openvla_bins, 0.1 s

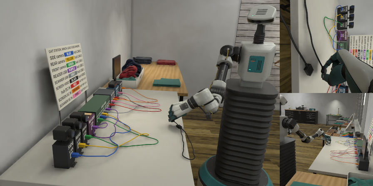R 182 148 1219, -35 54 76, -86 13 -49, 6, tips 13 32 124, 16 61 125, 6 44 68, -10 40 61, -21 39 55. Base. Camera 1325, 2 -96 -28

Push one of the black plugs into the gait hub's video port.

116 117 136 125 114 122 0 127 124 129 127 132 130 128 128 128 128 128 128 128 128 128 128 128 128
